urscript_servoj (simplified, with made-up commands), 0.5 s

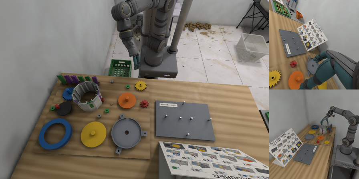R joints 34 -11 -5 96 33 80 -67, 371 -128 1137, 0 0 -100, 90 44 0, 74, tips 13 -6 104, 18 79 105, 3 81 105. Torso joints 480. Base. Camera 830 -87 1621, -53 -4 -85, -8 100 0
servoj([0.5958, -0.1921, -0.0855, 1.6763, 0.5749, 1.3876, -1.1675])
rq_move(22)
set_thumb([0.013, -0.006, 0.104])
set_index([0.018, 0.079, 0.105])
set_middle([0.003, 0.081, 0.105])
set_torso([0.480])
set_base([0.000, 0.000, 0.0000])

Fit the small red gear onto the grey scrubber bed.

servoj([0.4908, -0.0082, -0.0380, 1.8984, 0.6871, 1.1492, -1.5457])
rq_move(40)
set_thumb([0.013, -0.001, 0.104])
set_middle([0.003, 0.080, 0.105])
